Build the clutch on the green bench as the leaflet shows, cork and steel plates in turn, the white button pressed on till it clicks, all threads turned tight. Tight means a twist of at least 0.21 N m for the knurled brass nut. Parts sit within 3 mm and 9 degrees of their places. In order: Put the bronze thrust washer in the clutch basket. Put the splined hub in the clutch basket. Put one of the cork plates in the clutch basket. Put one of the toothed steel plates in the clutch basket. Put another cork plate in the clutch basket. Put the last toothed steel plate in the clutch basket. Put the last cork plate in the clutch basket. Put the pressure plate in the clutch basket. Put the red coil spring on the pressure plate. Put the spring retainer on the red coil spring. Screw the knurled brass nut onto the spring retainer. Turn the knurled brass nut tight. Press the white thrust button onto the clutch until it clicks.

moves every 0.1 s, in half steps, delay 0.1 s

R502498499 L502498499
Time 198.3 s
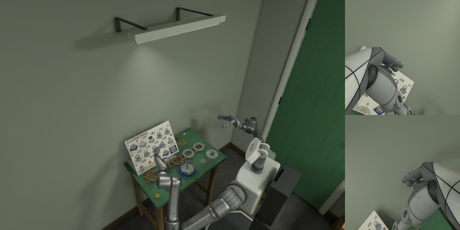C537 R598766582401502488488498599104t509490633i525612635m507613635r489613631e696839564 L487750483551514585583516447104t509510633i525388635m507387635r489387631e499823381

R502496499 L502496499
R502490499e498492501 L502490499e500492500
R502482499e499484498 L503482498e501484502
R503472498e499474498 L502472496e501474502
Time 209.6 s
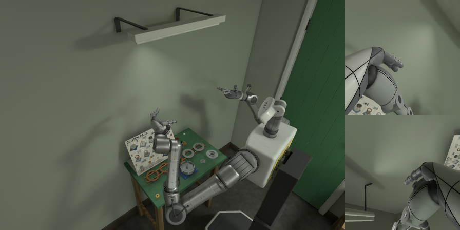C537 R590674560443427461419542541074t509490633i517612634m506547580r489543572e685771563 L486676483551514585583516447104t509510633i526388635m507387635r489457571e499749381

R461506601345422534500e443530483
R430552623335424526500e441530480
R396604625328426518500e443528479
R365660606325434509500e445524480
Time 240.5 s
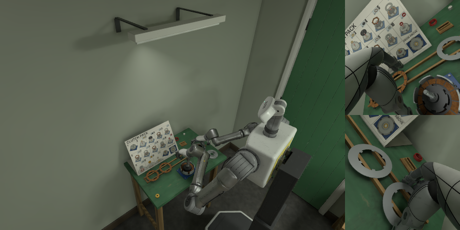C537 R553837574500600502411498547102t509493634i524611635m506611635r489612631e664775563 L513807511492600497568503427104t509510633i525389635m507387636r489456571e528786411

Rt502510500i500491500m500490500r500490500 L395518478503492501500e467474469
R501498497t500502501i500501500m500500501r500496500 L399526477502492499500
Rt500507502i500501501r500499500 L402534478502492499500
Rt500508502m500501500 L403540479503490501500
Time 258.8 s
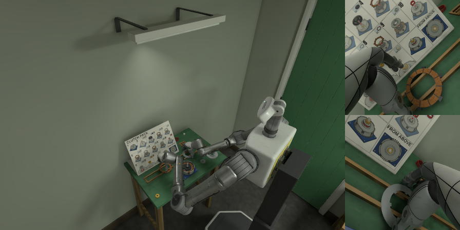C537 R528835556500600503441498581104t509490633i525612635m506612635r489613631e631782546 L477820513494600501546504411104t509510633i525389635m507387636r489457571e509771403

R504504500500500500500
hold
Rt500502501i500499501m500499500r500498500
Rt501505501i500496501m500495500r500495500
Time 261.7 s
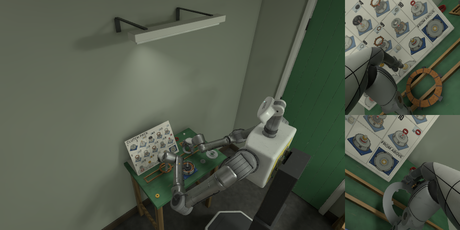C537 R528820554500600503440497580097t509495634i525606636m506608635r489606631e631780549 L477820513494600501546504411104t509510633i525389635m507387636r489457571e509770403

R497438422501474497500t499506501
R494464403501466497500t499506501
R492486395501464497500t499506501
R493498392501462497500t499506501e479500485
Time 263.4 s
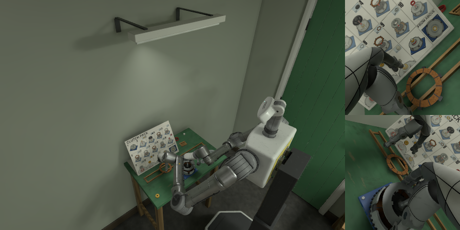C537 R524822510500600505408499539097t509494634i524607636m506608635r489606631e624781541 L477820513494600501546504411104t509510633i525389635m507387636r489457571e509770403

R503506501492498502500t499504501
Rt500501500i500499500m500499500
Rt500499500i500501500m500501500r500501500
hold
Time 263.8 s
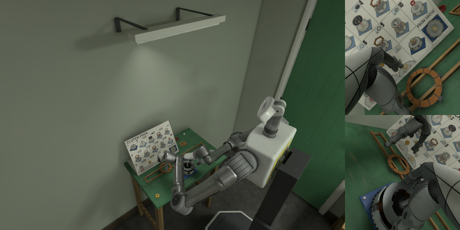C537 R524823510500600501408499538098t509493634i524607636m506608635r489606631e626782542 L477820513494600501546504411104t509510633i525389635m507387636r489457571e509770403

Rm500501500r500502500
Rt500498500i500503500m500503500r500504500
Rt500497499i500504499m500503500r500506500
hold
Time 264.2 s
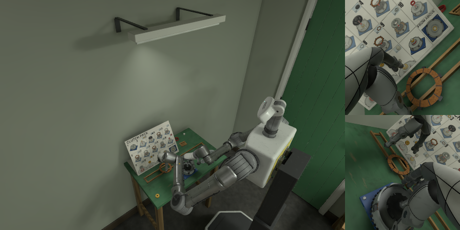C537 R524823510499600501408499538103t509491634i524610635m506611635r489610631e626782542 L477820513494600501546504411104t509510633i525389635m507387636r489457571e509770403

Rm500501500
Ri500501500
hold
hold
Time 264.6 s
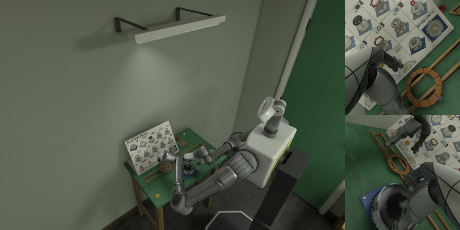C537 R524823510499600501408499538104t509490633i525613635m506612635r489613631e626782542 L477820513494600501546504411104t509510633i525389635m507387636r489457571e509770403

hold
R503476501
R505450501e488486515
R511424507498504501500e487480522
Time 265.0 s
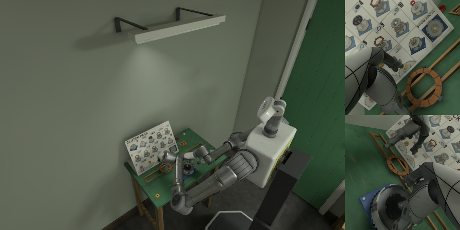C537 R524820510499600501408499538104t509490633i524612635m506612635r489613631e626782542 L477820513494600501546504411104t509510633i525389635m507387636r489457571e509770403

R524416516500508500500e494482525 L505500501
R551444537500516500500 L515512512
R575480557500524500500 L522526524
R589504570500528500500 L526532531
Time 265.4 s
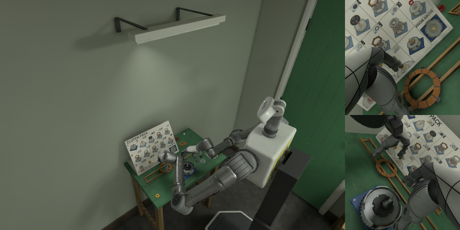C537 R530807516499600501411498546104t509490633i524612635m506612635r489613631e626779546 L478822514494600501546504411104t509510633i525389635m507387636r489457571e510771404

R592514570500530500500e581516518 L524530528
R588522568501530497500e582512515 L517518516
R587530566501530497500e586510511
R586536564502528499500e590510506 L502500499
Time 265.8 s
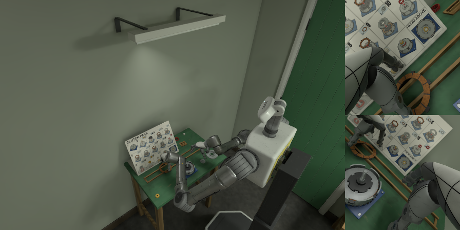C537 R546809528498600500421498561104t509490633i524612635m506612635r489613631e644783550 L482827519494600500546503411104t509510633i525389635m507387636r489457571e513775409

R585540563500528500500e591508503
R584542561500528500500e586504499
R583542564502528499500e583500498
R582542562502528499500e580498496
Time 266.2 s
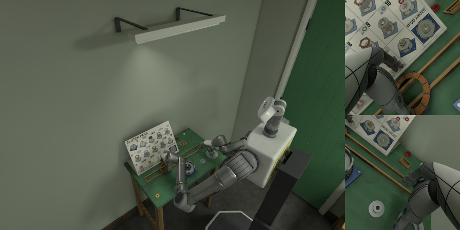C537 R566818543498600500437499578104t509490633i524612635m506612635r489613631e663785550 L482827519494600501546504411104t509510633i525389635m507387636r489457571e513775409

R578540558500526500500e572494496
R563532546500522500500e558494495
R543520532502516499500
R524510516502508499500
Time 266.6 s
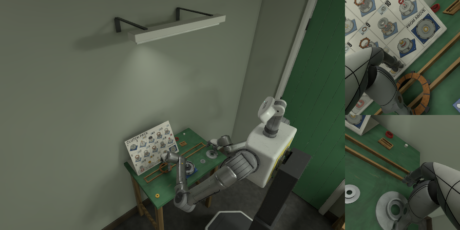C537 R579825553498600500450499587104t509490633i524612635m506612635r489613631e679784550 L482827519494600501546504411104t509510633i525389635m507387636r489457571e513775409

hold
R502500499
hold
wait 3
L501498497
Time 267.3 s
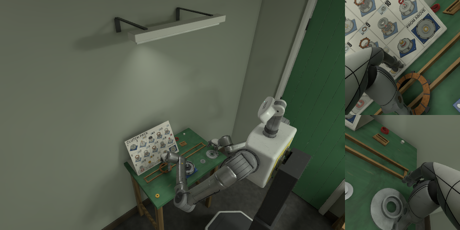C537 R582827556499600501453498588104t509490633i524612635m506612635r489613631e682784549 L482827519494600501546504411104t509510633i525389635m507387636r489457571e513775410

hold
hold
hold
L501514497500502500500
L500530496
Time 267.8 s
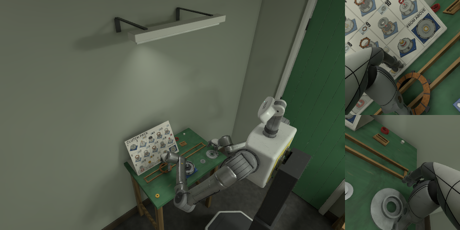C537 R582827556499600501453498588104t509490633i524612635m506612635r489613631e682784549 L482827519494600501546504411104t509510633i525389635m507387636r489457571e513775409

L498538497
L499534498
L500524500
L502512499
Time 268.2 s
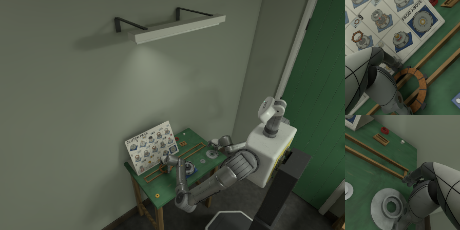C537 R582827556499600501453498588104t509490633i524612635m506612635r489613631e682784549 L481834519494600500545503411104t509510633i525389635m507387636r489457571e515777410

hold
R502498499
Lt501496501i500501500m500502500
Lt501493501i500504500m500505500
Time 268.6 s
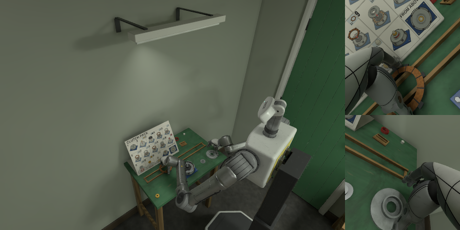C537 R582827556499600501453498588104t509490633i524612635m506612635r489613631e682784549 L481836519494600501545503411104t509510633i525389635m507387636r489457571e516777410

Lt501496501i500501500
Lt500499500i500497499m500504500
Lt500497501m499500500
Lt500491502i500499500m500501500r500500499
L502494499t500488502i500502500m500503500r500500497
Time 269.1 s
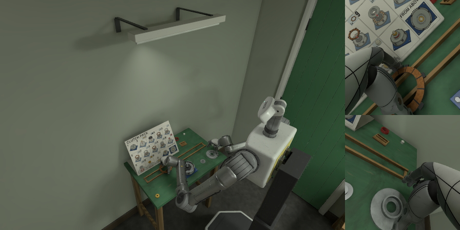C537 R582827556499600501453498588104t509490633i524612635m506612635r489613631e682784549 L481836519494600501545504411102t509509633i525391636m507391636r489457571e516777410

L502476499t500490502i500503501m500505500
L502450499t500492501i500504501r500500497
L504420500t499493501r500500497
L512400497t499493501m500506501r500500497
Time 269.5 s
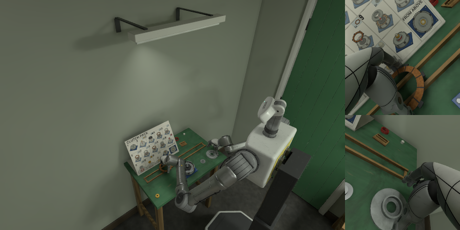C537 R582827556499600501453499588104t509490633i524612635m506612635r489613631e682784549 L481831519493600501545504411099t509505634i526390636m507390635r489456568e515776409

L536402494500494500500t499492502r500500497
L563418492500490500500t499492502r500499497e497498499
L590450490497486499500t499491501r500499497e519518505
L605474488497482499500t499491501i499502501r500499497e538534509
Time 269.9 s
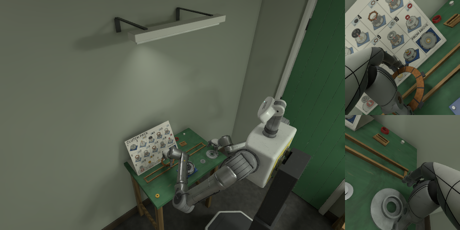C537 R582827556499600501453499588104t509490633i524612635m506612635r489613631e682784549 L488813518493600501548504413099t509506634i526391636m507391636r489456564e512774407

L615492486499480498500t499492501r500499498e552546513
L614498487500482500500t499492501i499503501
L611500486498482501500t499492501r500498499
L602504487497484499500t499492501
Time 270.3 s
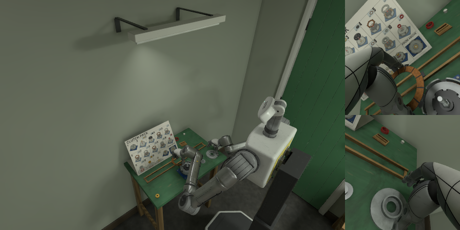C537 R582827556499600501453499588104t509490633i524612635m506612635r489613631e681784549 L507810515494600500558504419099t509506634i525390636m507390636r489455561e522782409

L574526490499488498500t499492501
L541548494t499492501i500503501
L515554498t498492501
L505548497t498492502
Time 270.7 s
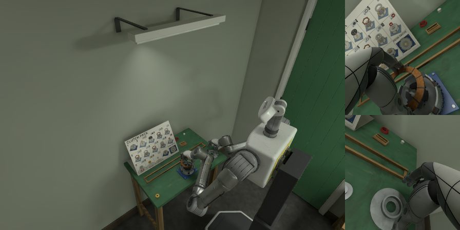C537 R582827556499600501453498588104t509490633i524612635m506612635r489613631e681784549 L525813513494600500566504425099t509506634i525391636m507391636r489453560e533789410

L501528497500500500500t498492502e502500496
Lt498492502m501505500e496496500
Lt498491501
L502498499500500500500t498491501
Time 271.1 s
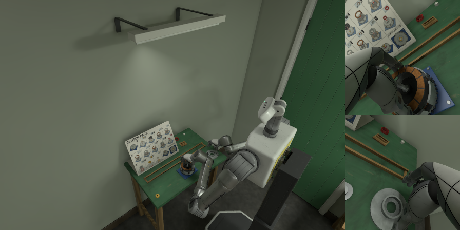C537 R582827556499600501453498588104t509490633i524612635m506612635r489613631e681783549 L525821513494600499566503425099t509506634i526391636m507391636r489453560e534790408

Lt498492501
L500502500502500496500t498492501
L500504500504502495500t499494501m500504500
Lt500498500i500501500m500501500
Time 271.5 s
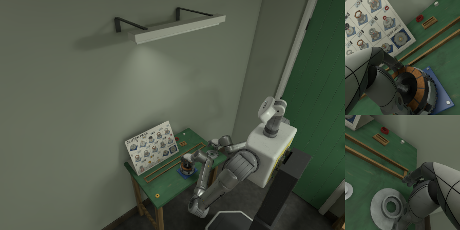C537 R582827556499600501453498588104t509490633i524612635m506612635r489613631e681783549 L525822513495600499566503425099t509506634i526391636m508391636r489453560e534790408

L501500497502500499500t500500501i500499500m500499500
Lt500500501i500499500
Lt500502500m500498500r500501501
Lt500503499i500497499m500497500r500502505
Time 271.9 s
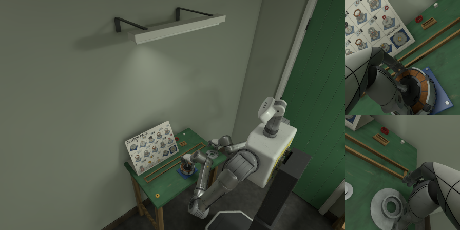C537 R582827556499600501453498588104t509490633i524612635m506612635r489613631e681783549 L525822513496600501566503425099t509507634i526393637m507391635r489453560e534790407

Li500497499r500503507
Lr500502507
Lr500501506
Lm499500500
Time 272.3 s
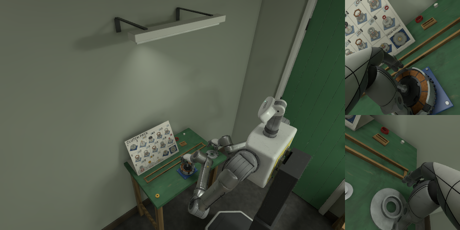C537 R582827556499600501453498588104t509490633i524612635m506612635r489613631e681783549 L525822513496600501566503425104t509510633i526389635m508388636r489456567e534790407

hold
Lr500500501
Rr499498500
Ri501500500r498478500 Li500499500
Rr499445485
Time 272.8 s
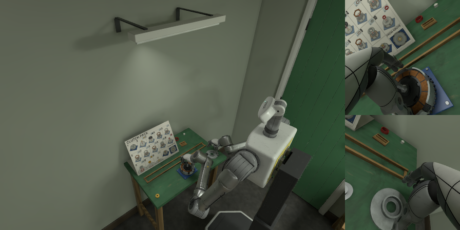C537 R582827556499600501453498588104t509490633i524612635m506612635r489613631e681783549 L526822513496600501566503425104t509510633i526388635m507388636r489457571e534790407

Rr500438458
Rr501459445
Rr501487459
hold
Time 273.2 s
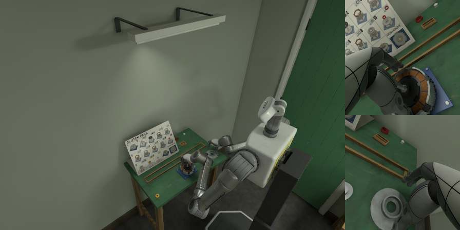C537 R582827556499600501453498588104t509490633i525612635m506612635r488548601e681783549 L526822513496600501566503425104t509510633i526388635m507388636r489457571e534790407

hold
Rt501504501i500498501m500498500 L500476500
R502500499t501508501i500495500m500495500 L499450498
R499514498t502510501i500491500m500492500 L495426491500502500500
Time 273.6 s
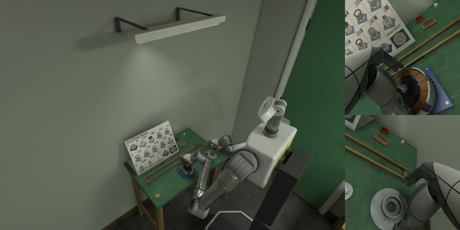C537 R582827556499600501453498588104t509491633i525612635m506612635r489544572e681783549 L525821513496600501566503425104t509510633i526389635m507388636r489457571e534789408

R498530497503500501500t502510500i500492499m500490500 L483418480500504500500
R497538495t502510500m500489500 L458442458500508500500e455470464
R500534496t502509500i500495499m500489500 L435478436500512500500e450460423
R501520497t502510500i500493500m500490500 L422502421502514499500e456454398
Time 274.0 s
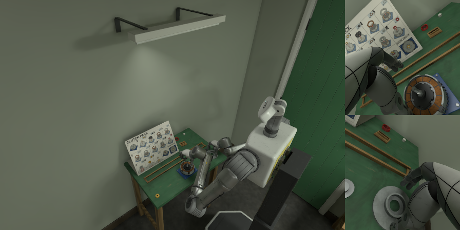C537 R581832556499600502453498588080t511505634i525600635m506600635r489544572e681785547 L521807510496600501564504423104t509510633i526389635m507388636r489457571e528786406

R501506497t502510500i500490500m500490500 L422512421502514499500e466452394
Rt502511500i500490500m500490500 L424520422502512499500e473448399
Rt502511500i500489500m500489500 L425526427500512500500
Rt502510500i500489500m500489500 L426534428500512500500
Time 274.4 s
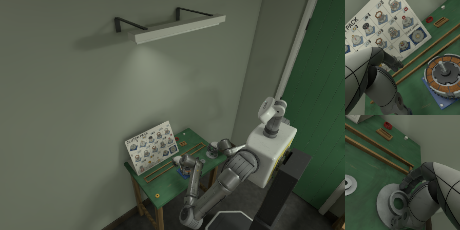C537 R581835555499600502453498588058t513514634i525589635m506587635r489544572e682785547 L505809494497600503556504417104t509510633i526389635m507388636r489457571e520776385

Rt501505500i500489500m500501500 L427538430503512501500
Rt500499500i501500500m500498499 L429540431503512501500
Rt501512498i500497499m500493498r500500498 L431542430503512501500
Rt502524495i499491498m500486496r500500497 L431542430502512499500
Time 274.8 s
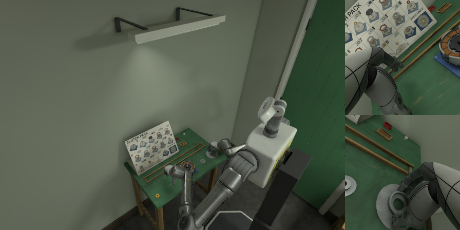C537 R581835556499600502453498588050t513517634i526581636m506584636r489544572e681785547 L491816481497600503549504413104t509510633i526389635m507388636r489457571e518765368

Rt503532492i498485497m500483495r500500497 L428542429500512500500
Rt502531492r500500497 L431540432500512500500
Rt503531492i498484497m500481495r500500497 L434538435501512502500
Rt503531492r500500497 L449528447503510501500
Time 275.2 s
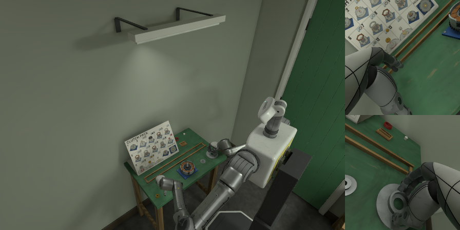C537 R581835555499600502453498588047t513519634i526581635m506583635r489544568e681785547 L475826465498600504539505408104t509510633i526389635m507388636r489457571e514753360

Rt503531492r500501497 L465520463500506500500
Rt503532492m500482495r500501497 L481508481500502500500
Rt503532492r500501497
Rt503532492r500501497
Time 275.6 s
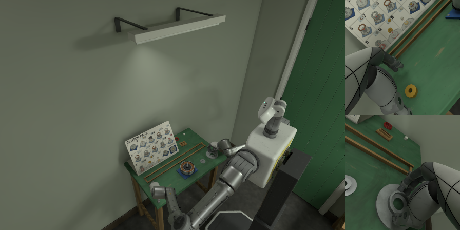C537 R581835555499600502453498588047t513519634i526581635m506582636r489544565e681785547 L466831457498600505534505406104t509510633i526389635m507388636r489457571e510746359

Rt503532492r500501497 L504498500
Rt503532492r500501498
R504498500t503532492r500501499
R504478500t503532492
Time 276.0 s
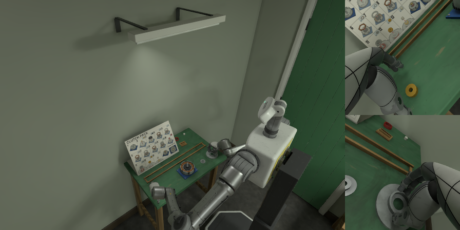C537 R581835555499600502453498588047t513519634i526581635m506582636r489546561e681785547 L466831456498600505535506406104t509510633i526389635m507388636r489457571e511746358

R503450501t503532492e495490515
R501416497t503532492e487486524
R496394493500498500500t503532492e473488526
R475396478500494500500t503532492e448496522
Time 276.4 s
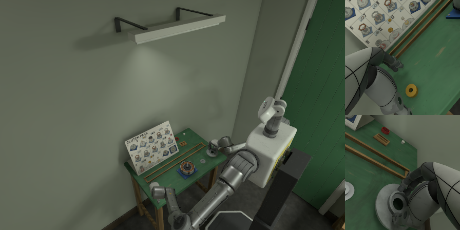C537 R581825555498600502453497588047t513519634i526580635m506582636r489546560e681783549 L466831457498600505535505406104t509510633i526389635m507388636r489457571e511746358

R451412462500490500500t503532492e421502516
R429442445499484498500t503532492e402506504
R415472434499480498500t503532492e397508493
R410490429500480500500t503532492e397508485
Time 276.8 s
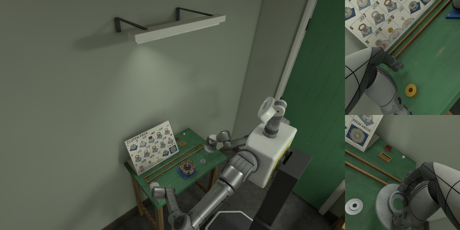C537 R572808548498600502447497585047t513519634i526580635m506582636r489546560e667784552 L466831457498600505535505406104t509510633i526389635m507388636r489457571e511746358

R410494429500480500500t503532492e401504481
R410496429500478500500t503532492e405500478
R410496429499478503500t503532492e408496476
R411496430499480503500t503532492e412492474 L503498501
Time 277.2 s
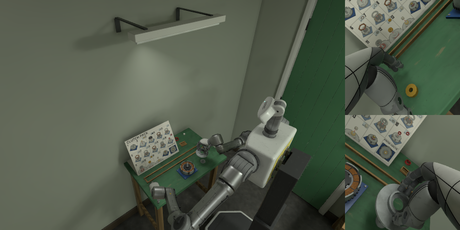C537 R552807534499600502435498576047t513519634i526580635m506582636r489546560e646785548 L466831457498600505535505406104t509510633i526389635m507388636r489457571e511746358

R411496430499480503500t503532492e412488472
R411498430498480501500t503532492e414484471
R418502435498480501500t503532492e423484470
R441518454499486503500t503532492e450490476
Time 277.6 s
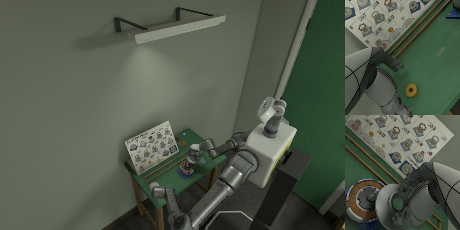C537 R533807519499600502425498566047t513519634i526580635m506582636r489546560e628782542 L466831457498600505535505406104t509510633i526389635m507388636r489457571e511746359

R469540472499492503500t503532492
R491552489499496503500t503532492
R502548499t503532492
R504530502t503532492
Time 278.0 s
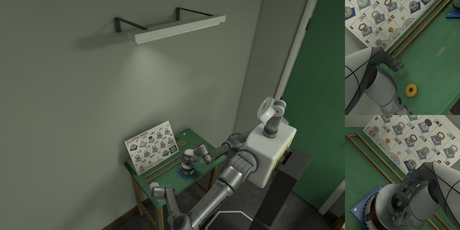C537 R524814512499600502420498560047t513519634i526580635m506582636r489546560e622782538 L466831457498600505535505406104t509510633i526389635m507388636r489457571e511746358

Rt503532492
Rt500517495i499489498m500487497
R502498503t500513496i500492499m500492499
Rt500513496i500493499m500493499
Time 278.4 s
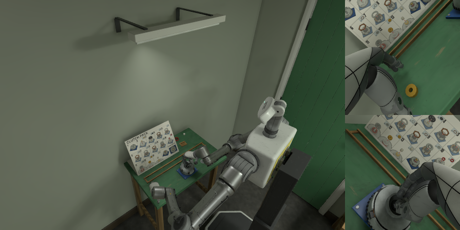C537 R524818512498600502420497560004t518544629i524564632m506563631r489546560e623783537 L466831456498600505535506406104t509510633i526389635m507388636r489457571e511746358

Rt500515494i500494499m500492498
Rt501517493i499494499m499490497
R503498501t501518493i499494499m499489497
Rt501519492
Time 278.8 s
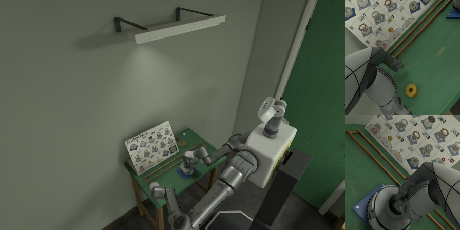C537 R524818512498600502420497560000t518544630i524557632m507561632r489546560e623783537 L466831457498600505535506406104t509510633i526389635m507388636r489457571e511746359

Rt501519492i500496499m500487495
Rt501520491i500495498m500486494
Rt502520491
Rt501514495i499496499m499491497
R503502501t500504499i499499500m499498499
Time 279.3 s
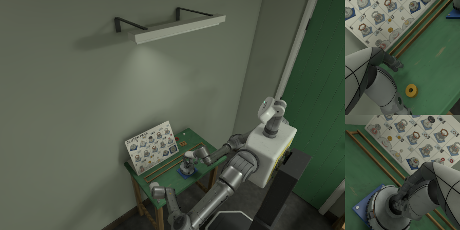C537 R524818512498600502420497560000t518544631i524555632m507561634r489546560e623783537 L466831457498600505535506406104t509510633i526389635m507388636r489457571e511746359

Rt500500499i499500500m499500500
Rt500500499i500501499m500501499
Rt500500499
Ri500501500m500501500
Rt500497500i500504500m500504500
Rt498490502i501510502m500509501r500498504
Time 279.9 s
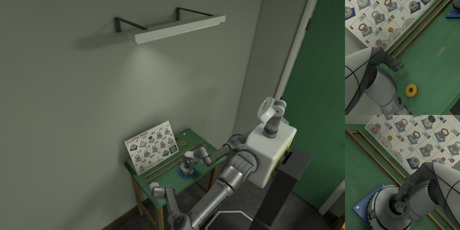C537 R524818512498600502420497560001t517542631i524556632m506563634r489546560e623783537 L466831457498600505535505406104t509510633i526389635m507388636r489457571e511746359

Rt497486503i501512503r500499506
Rt498490502i501510502r500499506
R503498501t499496501i501506501m500502501r500499506
Rr500499505
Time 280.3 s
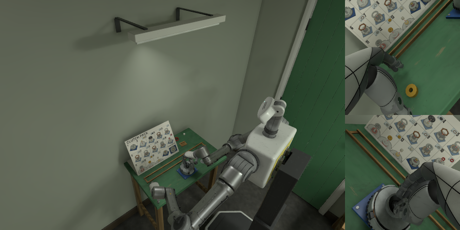C537 R524818512498600502420497560024t515530633i525569635m506572635r489545566e623783537 L466831457498600505535505406104t509510633i526389635m507388636r489457571e511746358

R503494501t500498501i500504501m500502501
R503480501t499495500i500507500m500505500
R503466501t499492500i500509500m500508500
R502462499t498490500i500510500m500510500
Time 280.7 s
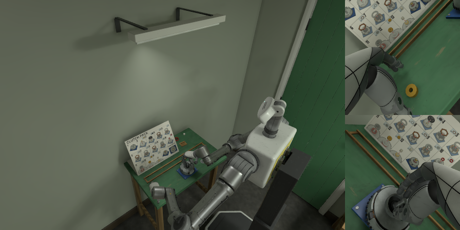C537 R524817512498600502420497560031t515527634i525575635m506575636r489544571e623783537 L466831457498600505535505406104t509510633i526389635m507388636r489457571e511746358

R503468498t498491500i500509500m500509500
R503482501t499494500
R503492501
hold
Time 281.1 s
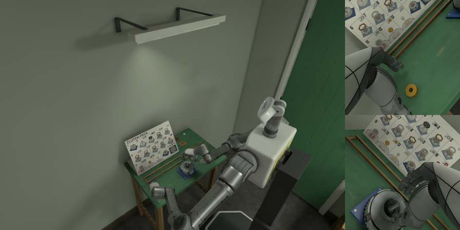C537 R524811512498600502420497560052t513517634i526585635m506585635r489544571e622782538 L466831457498600505535505406104t509510633i526389635m507388636r489457571e511746358

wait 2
Rt499496501i498505502m500493497
Rt498488501i496514502m499476484
Rt497482500i494517500m499465465
Rt497481498i494515498m500473457
